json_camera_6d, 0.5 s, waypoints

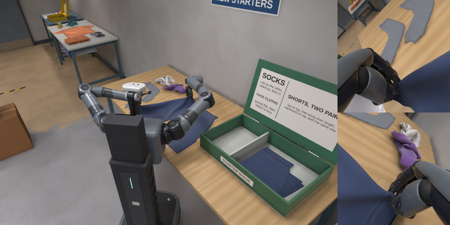R 175 -133 1986, 6 83 55, -41 -48 77, 0, tips 16 43 121, 25 60 125, 6 59 124, -13 54 121. L -235 -52 1871, 6 83 56, 39 49 -78, 0, tips 17 -46 120, 25 -59 124, 6 -58 124, -13 -53 121. Base. Camera 1076, -6 -83 -56
{"right": {"position": [0.175, -0.133, 1.986], "rotation": [-0.910, 0.272, -0.314, -0.411, -0.483, 0.773], "gripper": 0.000, "thumb": [0.016, 0.043, 0.121], "index": [0.025, 0.060, 0.125], "middle": [0.006, 0.059, 0.124], "ring": [-0.013, 0.054, 0.121]}, "left": {"position": [-0.235, -0.052, 1.871], "rotation": [0.918, -0.264, 0.295, 0.392, 0.494, -0.776], "gripper": 0.000, "thumb": [0.017, -0.046, 0.120], "index": [0.025, -0.059, 0.124], "middle": [0.006, -0.058, 0.124], "ring": [-0.013, -0.053, 0.121]}, "base": [0.000, 0.000, 0.000]}

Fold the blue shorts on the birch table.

{"right": {"position": [0.177, -0.135, 1.981], "rotation": [-0.910, 0.271, -0.315, -0.412, -0.482, 0.773], "gripper": 0.000, "thumb": [0.022, 0.076, 0.102], "index": [0.023, 0.035, 0.114], "middle": [0.006, 0.046, 0.118], "ring": [-0.013, 0.054, 0.121]}, "left": {"position": [-0.233, -0.057, 1.862], "rotation": [0.918, -0.263, 0.296, 0.392, 0.493, -0.777], "gripper": 0.000, "thumb": [0.023, -0.076, 0.102], "index": [0.023, -0.036, 0.113], "middle": [0.006, -0.046, 0.119], "ring": [-0.013, -0.052, 0.121]}, "base": [0.000, 0.000, 0.000]}
